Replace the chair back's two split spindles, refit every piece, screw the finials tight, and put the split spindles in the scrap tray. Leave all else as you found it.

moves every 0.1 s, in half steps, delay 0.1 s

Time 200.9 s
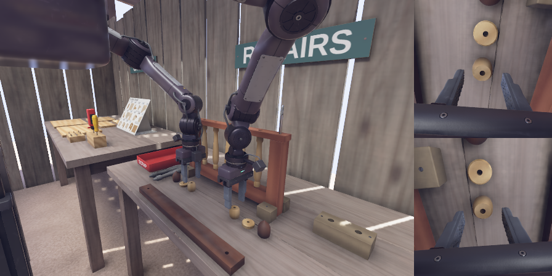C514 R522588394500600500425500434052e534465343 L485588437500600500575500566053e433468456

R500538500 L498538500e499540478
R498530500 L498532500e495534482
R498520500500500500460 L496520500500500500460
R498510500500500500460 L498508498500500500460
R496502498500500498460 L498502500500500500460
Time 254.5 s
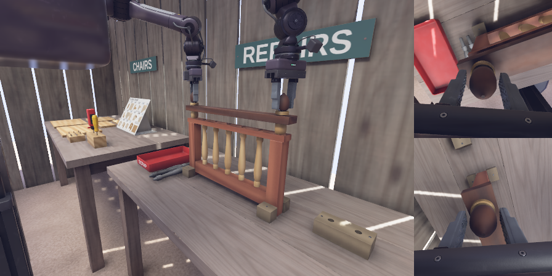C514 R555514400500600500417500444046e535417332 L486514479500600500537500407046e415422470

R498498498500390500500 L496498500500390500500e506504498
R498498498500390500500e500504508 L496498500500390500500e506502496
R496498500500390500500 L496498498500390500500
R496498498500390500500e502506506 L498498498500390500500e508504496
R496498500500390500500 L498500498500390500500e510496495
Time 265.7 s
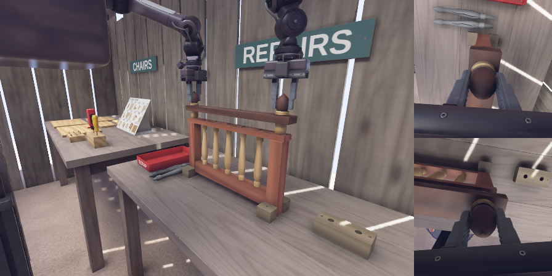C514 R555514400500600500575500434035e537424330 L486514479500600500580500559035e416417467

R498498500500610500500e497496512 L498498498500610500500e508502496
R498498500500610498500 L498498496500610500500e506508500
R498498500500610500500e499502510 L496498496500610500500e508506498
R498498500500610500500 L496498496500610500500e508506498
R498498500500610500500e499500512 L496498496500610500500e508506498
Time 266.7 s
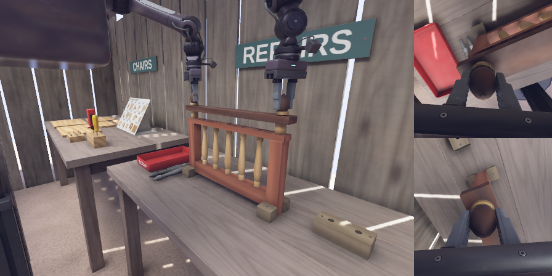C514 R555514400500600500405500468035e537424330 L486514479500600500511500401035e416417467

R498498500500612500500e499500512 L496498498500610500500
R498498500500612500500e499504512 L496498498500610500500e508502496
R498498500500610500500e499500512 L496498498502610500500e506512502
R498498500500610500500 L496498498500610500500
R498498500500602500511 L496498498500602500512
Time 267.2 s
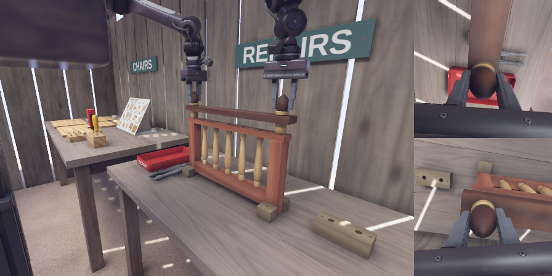C514 R555514400500600500425500566035e537424330 L486514479500600500419500441035e416417467

R498498500500564500500e501510510 L496498498500564500500
L496498498500522500500
R496498500500504500500
L496498498500500500500
hold
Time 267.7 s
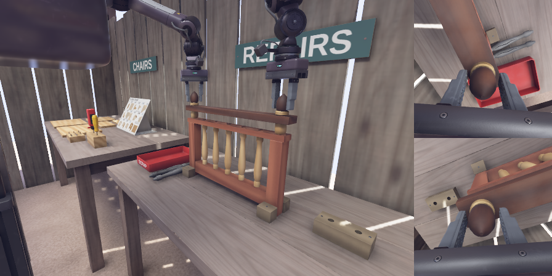C514 R555514400500600500456500590046e538426330 L486514478500600500403500476047e417414466

hold
hold
hold
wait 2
R498498498500452500500 L496500500500454500500
R498498498500406500500e495484514 L498500500500406500500
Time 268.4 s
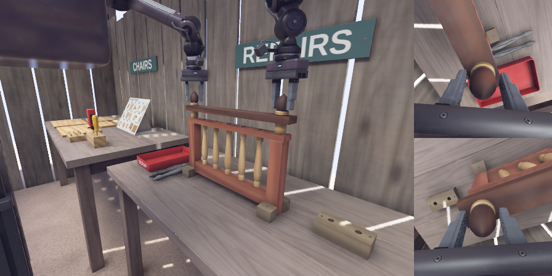C514 R555514400500600500456500590046e538426330 L486514478500600500403500476047e417414466

R498498500500392500500 L498498500500390498500
R496498500500390500500 L496498500500390498500
R496498500500390500500e493482514 L496500500500390500500
R496498500500390500500 L496500498500390500500
R498498500500390500500 L496498498500390500500e506512500
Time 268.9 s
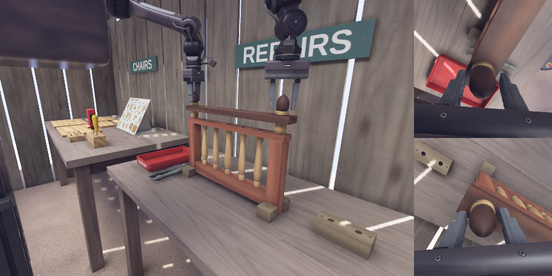C514 R555514400500600500401500514046e537421331 L486514479500600500465500406047e415421469

R498498498500390500500 L496498500500392500500
R496498498500390500500 L498498498500392500500e508502496
R496498498502390500500e500498508 L498500498500390500500e508500496
R498498498502390500500e504510504 L498498498500390500500e508500496
R498500498500392500500 L496498500500390500500
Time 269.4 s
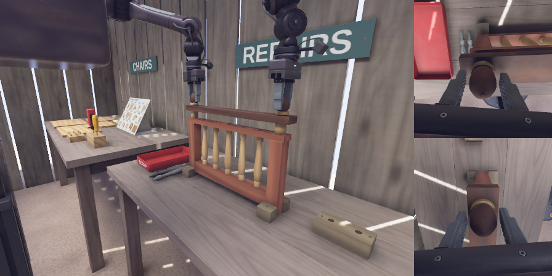C514 R555514400500600500439500421046e535417332 L486514479500600500564500423047e415423470

R498500500500392498500e499504510 L498498500500390500500e506504498
R496496500500390498500 L496500500500390500500e508496494
R496498498500390500500e502506506 L496498498500390500500e508500496
R498498500500390500500 L496498498500390500500e508500496
R498500498500390500500e502506508 L498498498500390500500
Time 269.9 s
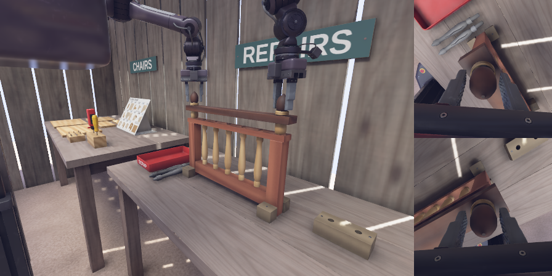C514 R555514400500600500537500407046e535418332 L486514479500600500599500517047e415423470

R498498500500390500500 L498498498500390500500e510504497
R498498498500390500500e502506506 L496500500500390500500e508502496
R496496500500390500500 L496498500500390500500e508500496
R496498498500390500500e502506506 L496498498500390500500e508506498
R498498500500390500500 L498498498500390500500e508504496
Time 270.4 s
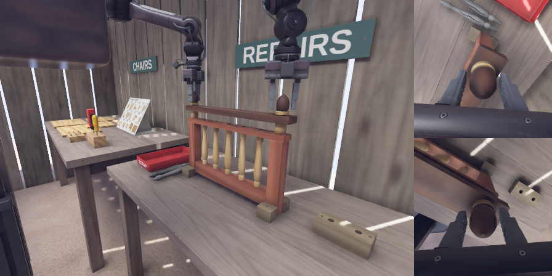C514 R555514400500600500599500486046e535418332 L486514479500600500535500594047e415423470

R498500498500390500500e502508506 L496500500500390500500e508500496
R498496500500390500500 L498498500500390500500e510504497
R498498498500390500500e497496510 L498498498500390500500
R498498500500396500500e500502508 L496500498500398500500
R496498498500436500500 L496500500500436500500
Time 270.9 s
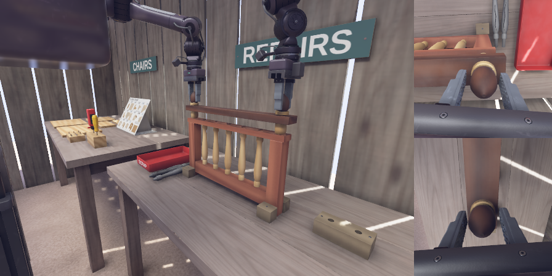C514 R555514400500600500562500579046e535417332 L487514478500600500436500577047e415424470

hold
R498498498500498500500 L496498498500496500500
R498500498500500500460 L496498498500500500460
R496500498500500500460 L496500500500500500460
R496498500500500500460 L496500500500500498460
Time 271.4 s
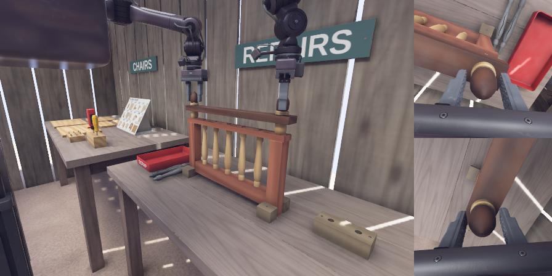C514 R555514400500600500537500593046e535418332 L486514478500600500417500556047e415426471

hold
R498498500500500500461
R498498500 L498498500500500500461
hold
hold
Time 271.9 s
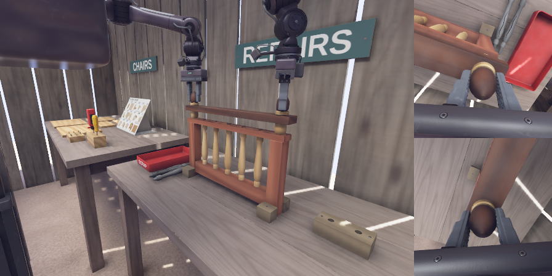C514 R555514400500600500537500593034e535418332 L486514478500600500417500556035e414426471

R498498500500508500500 L498498500500508500500
R498498500500546500500 L498498500500548500500
R498498500500588500500 L498498500500588500500e513480489
R498498500500606500500 L498498498502606500500
R498498500500610500500 L498498498502610500500
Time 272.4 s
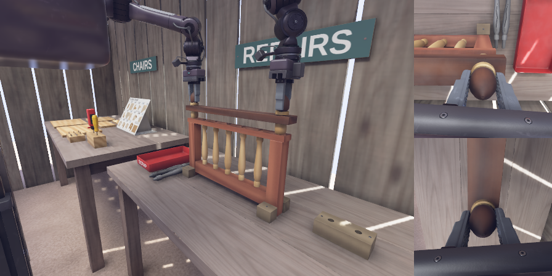C514 R555514400500600500574500568034e536420332 L486514479500600500450500586035e415424470

R498498500500610500500 L498498498500610500500
R498498500500610500500e504514506 L498498498500610500500e515476485
R498498500500610500500 L498498498500610500500
R498498500500612500500e499500510 L498498498500612500500e513490491
R498498500500612500500 L498498498502610500500e508502496
